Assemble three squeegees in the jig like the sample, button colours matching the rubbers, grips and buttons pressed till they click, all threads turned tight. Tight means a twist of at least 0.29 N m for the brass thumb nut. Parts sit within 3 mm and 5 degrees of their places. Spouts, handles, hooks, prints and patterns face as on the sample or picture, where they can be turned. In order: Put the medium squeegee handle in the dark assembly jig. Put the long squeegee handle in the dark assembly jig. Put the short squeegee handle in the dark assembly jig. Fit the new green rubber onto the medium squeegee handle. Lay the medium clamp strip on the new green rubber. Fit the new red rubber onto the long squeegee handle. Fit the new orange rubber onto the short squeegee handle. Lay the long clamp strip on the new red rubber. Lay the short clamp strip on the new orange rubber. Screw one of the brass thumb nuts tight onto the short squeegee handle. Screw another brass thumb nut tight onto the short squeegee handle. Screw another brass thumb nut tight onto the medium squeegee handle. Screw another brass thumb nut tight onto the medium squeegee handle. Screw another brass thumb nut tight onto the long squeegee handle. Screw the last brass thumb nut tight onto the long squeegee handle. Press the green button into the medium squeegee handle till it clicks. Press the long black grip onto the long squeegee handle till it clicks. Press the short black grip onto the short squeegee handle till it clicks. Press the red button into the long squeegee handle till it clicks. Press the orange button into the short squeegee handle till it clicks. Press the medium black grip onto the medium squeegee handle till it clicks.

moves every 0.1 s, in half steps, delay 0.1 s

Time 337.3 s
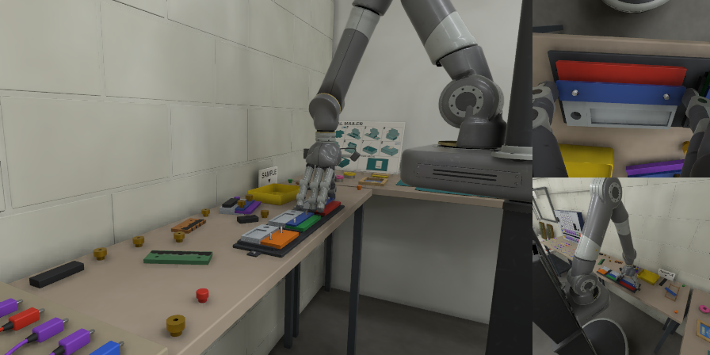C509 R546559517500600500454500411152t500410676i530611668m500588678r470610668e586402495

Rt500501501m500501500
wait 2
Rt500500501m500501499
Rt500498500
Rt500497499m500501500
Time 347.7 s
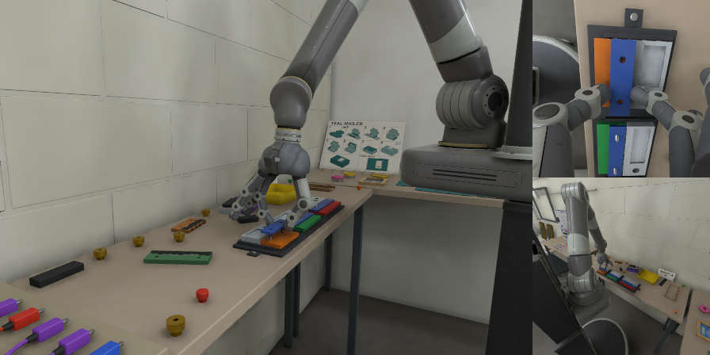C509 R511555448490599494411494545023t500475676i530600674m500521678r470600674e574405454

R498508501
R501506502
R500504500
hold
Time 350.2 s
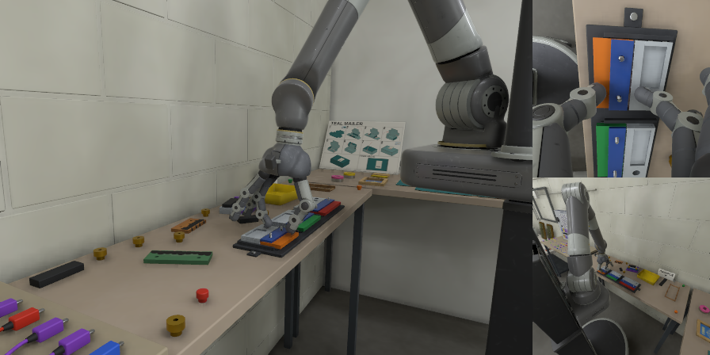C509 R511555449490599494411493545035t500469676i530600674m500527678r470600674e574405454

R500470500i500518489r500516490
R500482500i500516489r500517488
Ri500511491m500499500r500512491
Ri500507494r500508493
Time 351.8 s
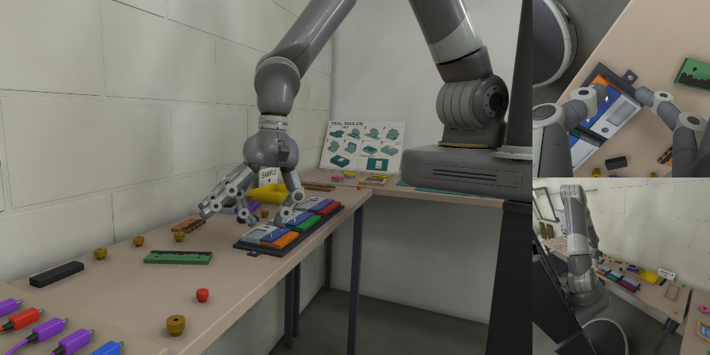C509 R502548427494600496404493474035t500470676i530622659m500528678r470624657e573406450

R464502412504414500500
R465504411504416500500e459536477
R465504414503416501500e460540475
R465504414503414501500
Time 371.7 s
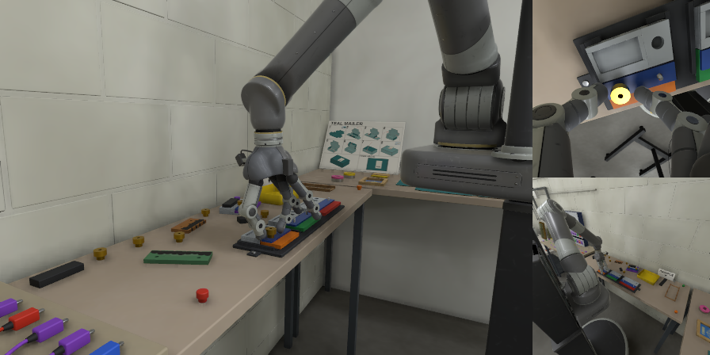C509 R506556439504600504575495566032t500471676i530617664m500526678r470616664e575422415

R501500502500388500500i500503497r500505496
R501500502500390500500i500503497
R500498500500390500500
R500498500499388498500
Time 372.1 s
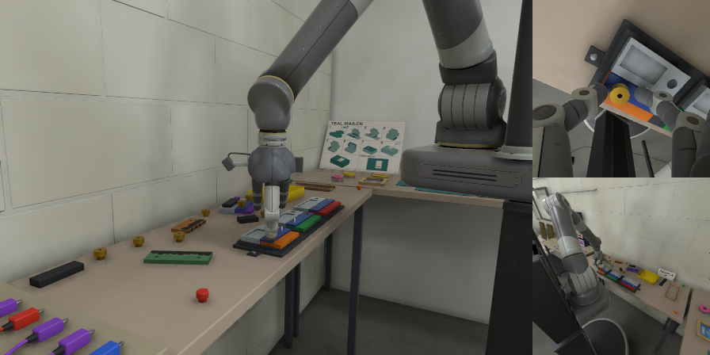C509 R506556439499600506488494599033t500471676i530619662m500527678r470624657e574415425

R500500500499388498500i500506495e493480548
R501500502500390500500
R503500501500390500500i500505496
R501498502499388498500i500503497
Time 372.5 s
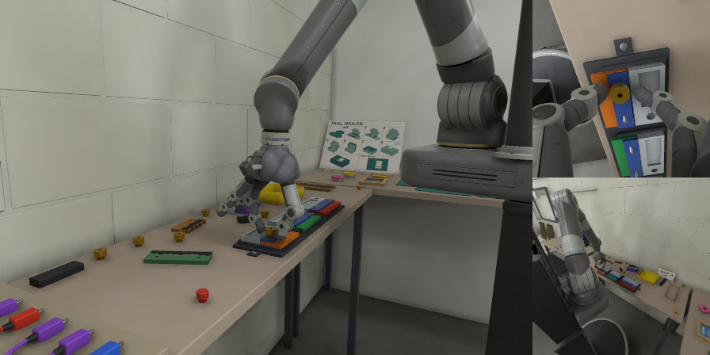C509 R506556439496600504423494563033t500471676i530622660m500527678r470624657e572411436

R501500502499388498500
R500500500498388501500
R500500500498390501500
R501500502499390498500e486500545
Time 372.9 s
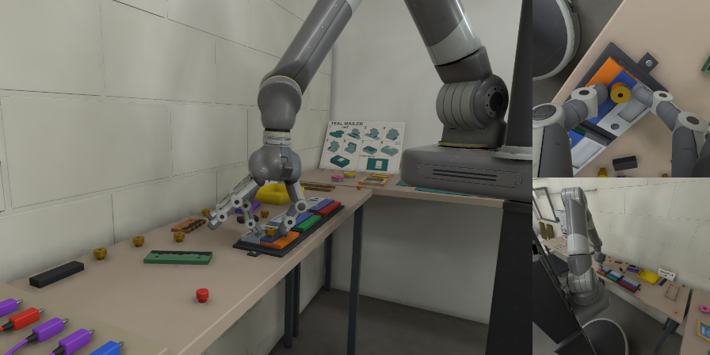C509 R506556439495600499404494471033t500471676i530625657m500527678r470625657e570409449

R498500501499390498500
R500500500500388500500
R501500502500388500500
R500500500500388500500
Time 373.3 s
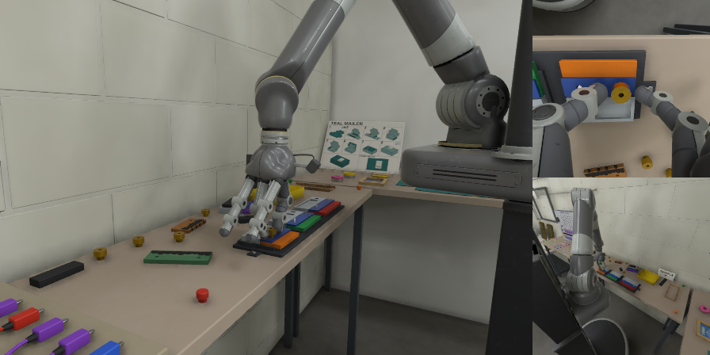C509 R506556439498600495460495408033t500471676i530625657m500527678r470625657e567409459

R498500501500390500500
R500500500500390500500
R500500500499388498500
R500500500499388498500e484512528
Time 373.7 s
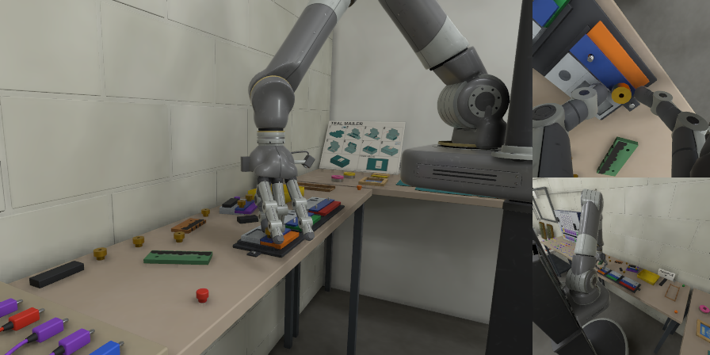C509 R506556439502600496544495410033t500471676i530625657m500527678r470625657e563411468

R500500500500390500500
R501500497500392500500
R498500501500414500500
R498500501500440500500
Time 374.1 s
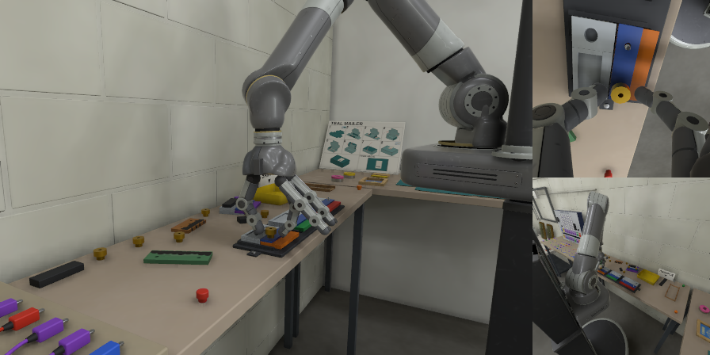C509 R506556439505600498593495464033t500471676i530625657m500527678r470625657e560414475

R502500499500468500500
hold
hold
hold
R500498500500502500500t500506500m500495500
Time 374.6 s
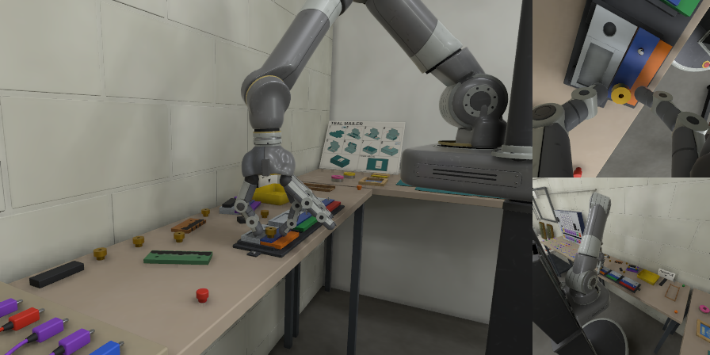C509 R506556439505600500600495492033t500471676i530625657m500527678r470624657e559415477

R500498500500504500500
R500500500500510500500m500495500
R500500500500520500500t500505500m500495500
R500500500500538500500t500503499i500498502m500495499r500499501
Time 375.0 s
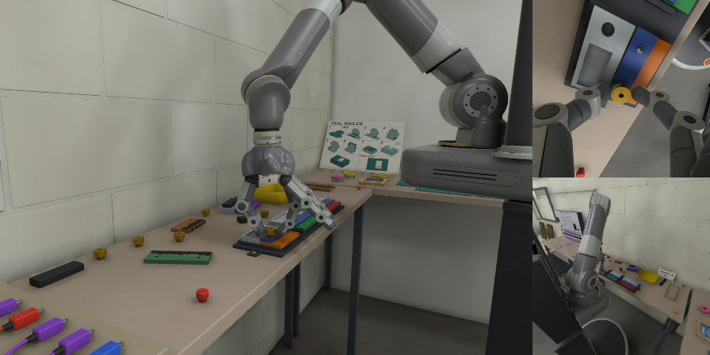C509 R506556439505600499599495488024t500476676i530625657m500523678r470624657e559415477

R501500502500558500500t500503499i500493506r500496503
R501500502500582500500t500504499i500493506m500495498r500495505
R500498500500602500500i500493506r500495504
R501498502500610500500i500494505r500493505e517486465
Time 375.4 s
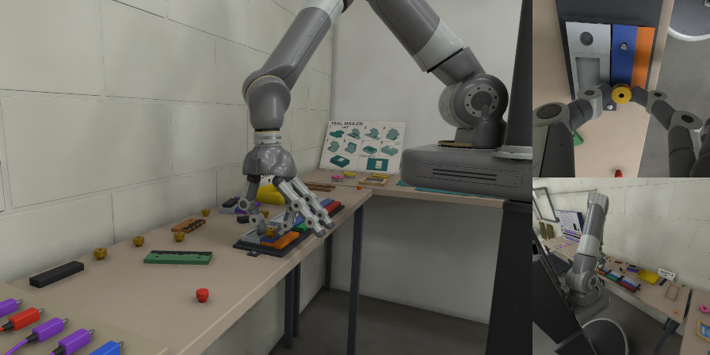C509 R506556439505600497584495447020t500477676i530620661m500521678r470621660e560414474

R500498500500612500500i500496503r500494505
R502498499500612500500i500499501r500494504
R501500502500612500500
R500500500500612500500
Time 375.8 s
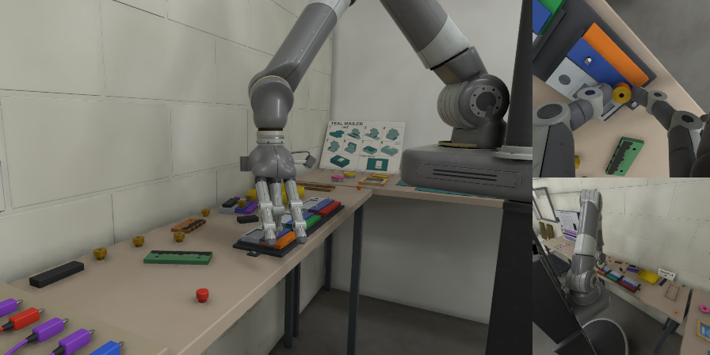C509 R506556439501600495515495401020t500478676i530615665m500521678r470614666e564411466

R500498500500610500500i500501499r500499501
R500498500500610500500
R500498500500610500500
R500500500502612499500
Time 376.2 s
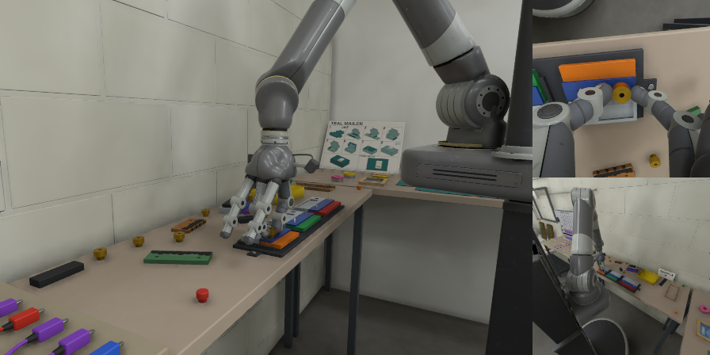C509 R506556439497600496435495424020t500478676i530614666m500521678r470612667e567409458

R500500500502612499500e516502440
R500500500501612502500
R500498500501610502500
R498498501500610500500
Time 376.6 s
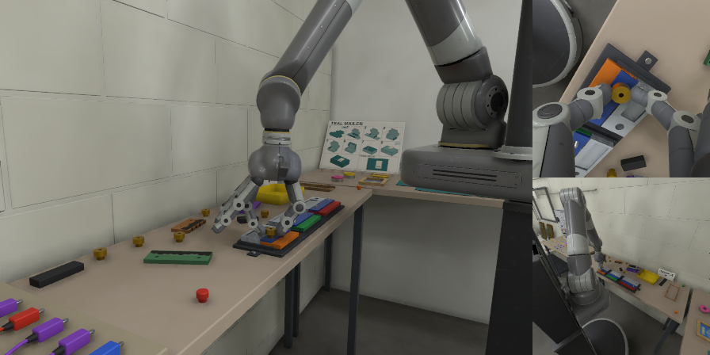C509 R506556439495600500400495501020t500478676i530613667m500520678r470611668e570409446

R498500501500610500500
R500500500500612500500
R500500500502612499500
R498500501502610499500
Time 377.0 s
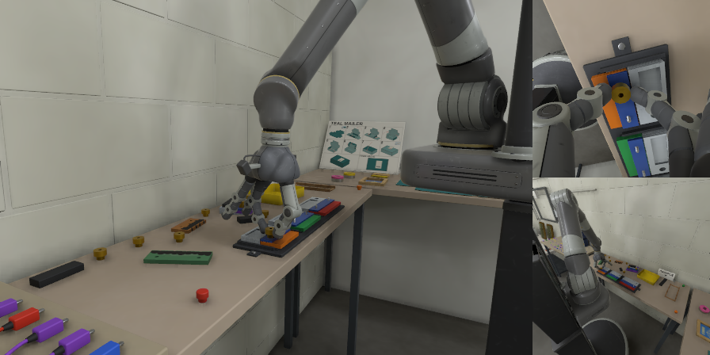C509 R506556439496600503428495569020t500477676i530613667m500520678r470611668e572412435

R498500501501610502500e508524442
R498498501501612502500
R500498500500612500500
R501500502500610500500
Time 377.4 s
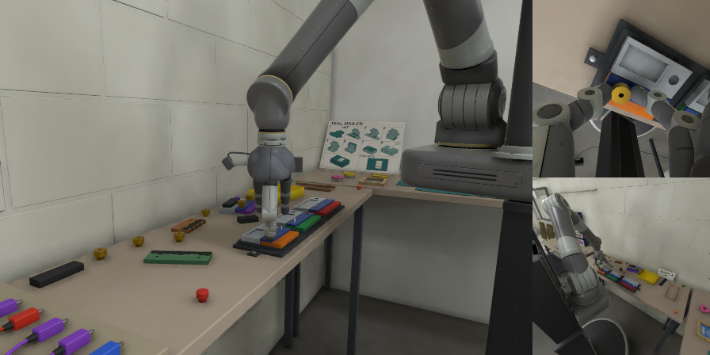C509 R506556439500600505505495600020t500477676i530613667m500520678r470611668e574417423

R499500503502610499500
R499500503502612499500
R499500503500612500500
R503500501500612500500
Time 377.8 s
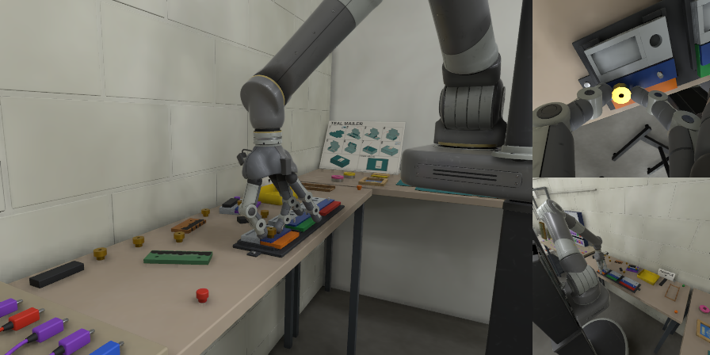C509 R506556439505600503585495552021t500477676i530613667m500521678r470611668e575423413

R502500499500608500500
R502500499500586500500
R502500499500560500500
R501502497500532500500
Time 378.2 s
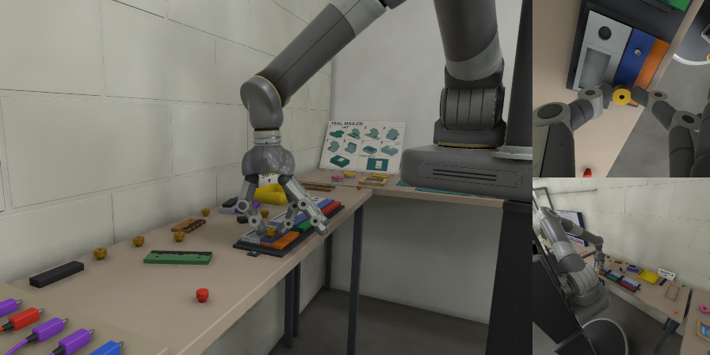C509 R506556439505600499597495477020t500478676i530613667m500521678r470611668e576431404

hold
R500500500
hold
Rt500502499i500503498m500496499
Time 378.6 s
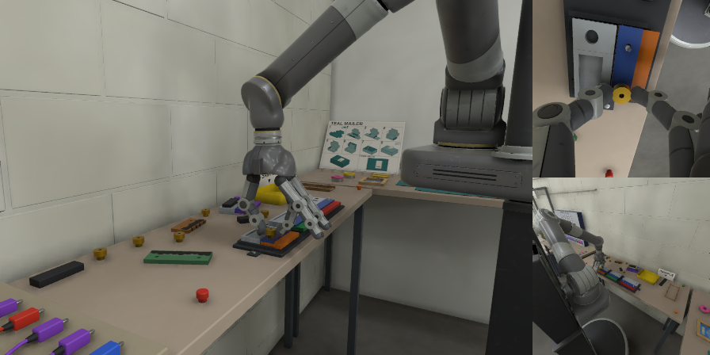C509 R506556439505600498593495463020t500478676i530613667m500521678r470611668e576432403

R500500500500496500500t500501500i500501499m500499500
R500500500500488500500t500499500i500499500m500501500
R500500500500472500500t500498500i500499501m500502500
R500500500500452500500t500496500m500503500
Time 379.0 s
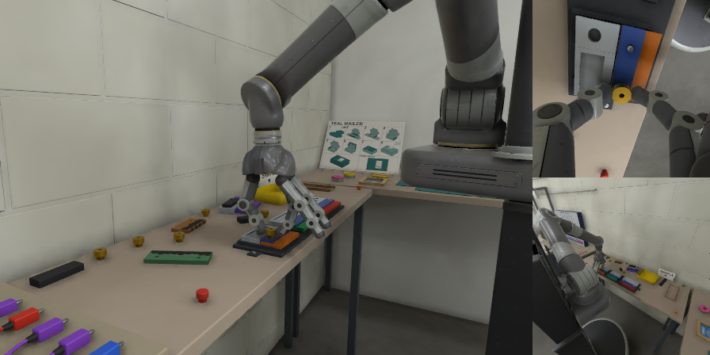C509 R506556439505600499595495470022t500477676i530613667m500522678r470611668e576432403

R500500500500428500500t500495500m500504500
R500500500500412500500t500495500i500505496r500507495
R501500502500406500500i500508494r500510492
R501500502500404500500i500508493r500510492
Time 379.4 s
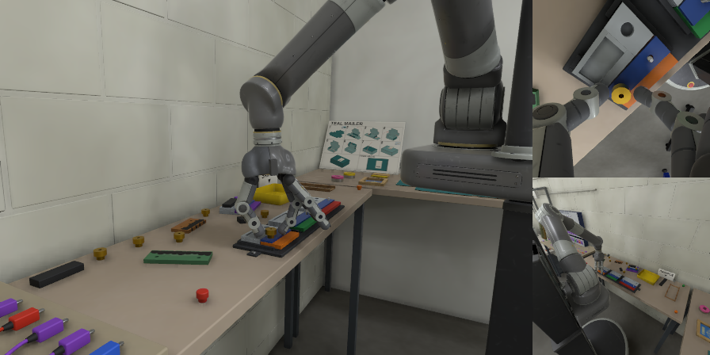C509 R506556439505600501598495518030t500473676i530614666m500526678r470612667e575426409

R500500500500404500500i500506494r500507494
R500498500500404500500i500505496r500505496
R502498499500404500500e498476533
R503500501500404500500
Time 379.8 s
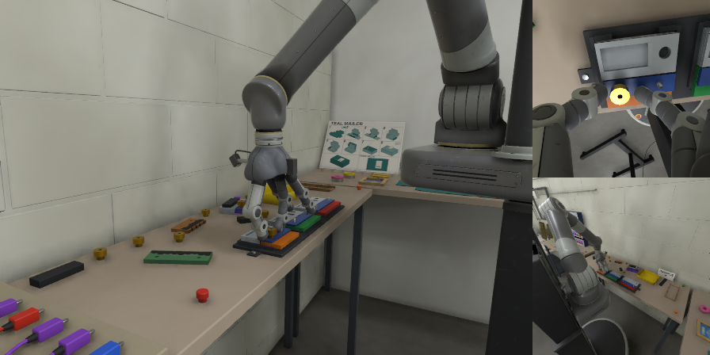C509 R506556439503600505552495585032t500471676i530620661m500526678r470624657e574420418

R500500500500404500500i500504496
R500498500500408500500
R501498502500424500500i500504497
R500500500500442500500i500505496
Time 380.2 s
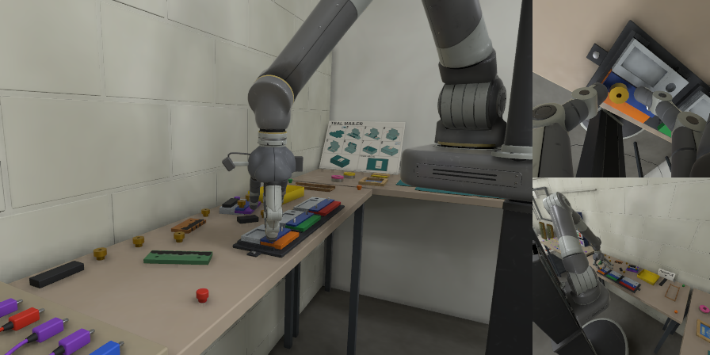C509 R506556439499600505483494598032t500471676i530621660m500527678r470625657e574415426

R500500500500462500500i500503497
R500500500500478500500
R500500500500490500500
Ri500503497
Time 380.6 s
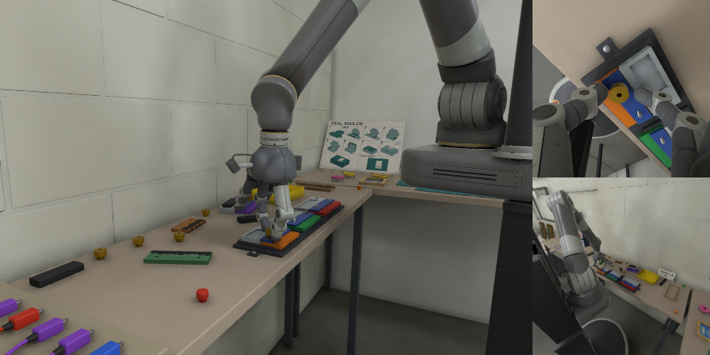C509 R506556439498600505458494591032t500471676i530623658m500527678r470625657e573413431

hold
hold
R503498498500498500500
R502498496
hold
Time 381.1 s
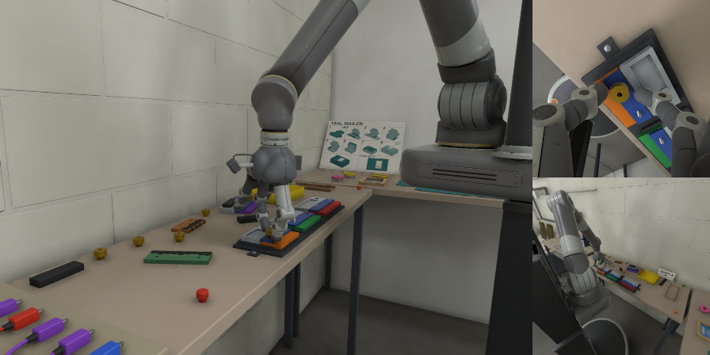C509 R506556439498600505456494590032t500471676i530622659m500527678r470625657e573413431

R502500499
hold
hold
Rt500505500i500502498m500495500
Rt500509500m500492500
